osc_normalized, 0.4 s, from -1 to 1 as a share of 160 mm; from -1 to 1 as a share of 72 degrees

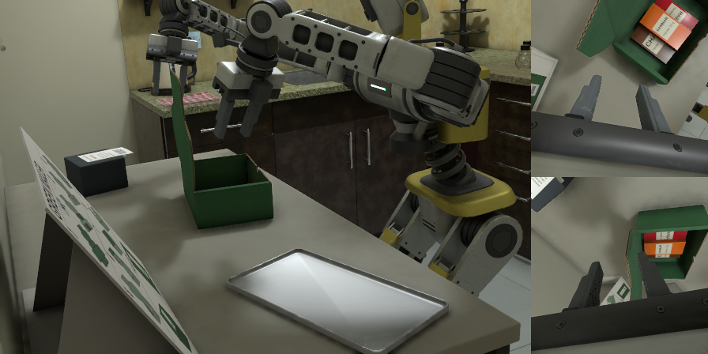R 562 -146 225, 23 41 -88, -97 4 -24, 46. L 501 223 202, 28 -33 -90, -91 -38 -15, 46. Base. Camera 732 1276 447, -25 -92 -30, -96 28 -7

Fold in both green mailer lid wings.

[-0.015, 0.016, -0.009, 0.000, 0.000, 0.000, 0.17, 0.429, 0.020, 0.116, 0.004, -0.069, -0.303, 0.17, 0.000, 0.000, 0.000]
